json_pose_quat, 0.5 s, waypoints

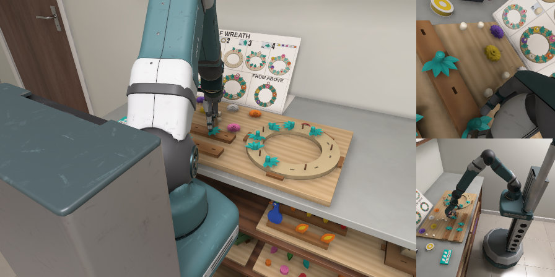R 547 222 62, -22 -10 -97, 89 38 -24, 16, tips 15 25 125, 15 69 125, 6 44 74. Base. Camera -195 -259 595, 69 46 -56, 54 -84 -3
{"arm": {"position": [0.547, 0.222, 0.062], "rotation": [0.066, -0.548, -0.828, 0.102], "gripper": 0.016, "thumb": [0.015, 0.025, 0.125], "index": [0.015, 0.069, 0.125], "middle": [0.006, 0.044, 0.074]}, "base": [0.000, 0.000, 0.000]}

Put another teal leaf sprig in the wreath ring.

{"arm": {"position": [0.547, 0.222, 0.052], "rotation": [0.066, -0.548, -0.828, 0.101], "gripper": 0.015, "thumb": [0.015, 0.026, 0.125], "index": [0.015, 0.068, 0.125]}}
